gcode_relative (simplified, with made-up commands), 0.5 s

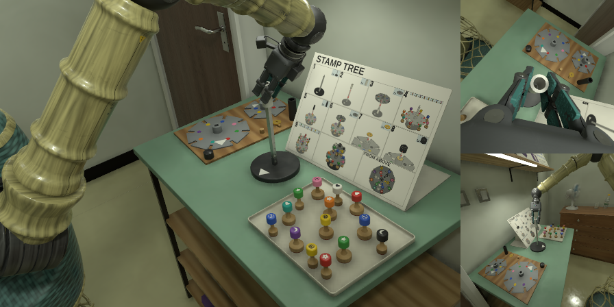R 742 -185 252, -7 59 -81, 99 10 -1, 25. Base. Camera -14 -983 779, 51 67 -54, 73 -67 -15

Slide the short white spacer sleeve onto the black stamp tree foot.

G91 G1 X0.0 Y-0.2 Z-69.4 A0.0 B0.0 C0.0 S0.0
